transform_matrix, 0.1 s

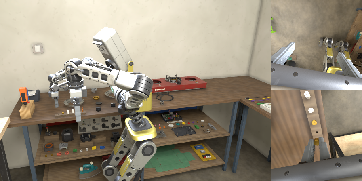R 475 -345 91, 0 -1 -100, -1 100 -1, 13. L 321 346 344, 0 0 -100, 0 -100 0, 110. Base. Camera 310 1283 789, -24 -90 -35, -97 26 1
right matrix: -1.000 -0.011 0.004 0.475 -0.011 1.000 -0.006 -0.345 -0.004 -0.006 -1.000 0.091; gripper: 0.013
left matrix: 1.000 0.001 0.000 0.321 0.001 -1.000 0.000 0.346 0.000 0.000 -1.000 0.344; gripper: 0.110
base: 0.000 0.000 0.000

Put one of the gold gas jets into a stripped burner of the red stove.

right matrix: -1.000 -0.010 0.001 0.475 -0.010 1.000 -0.006 -0.344 -0.001 -0.006 -1.000 0.098; gripper: 0.000
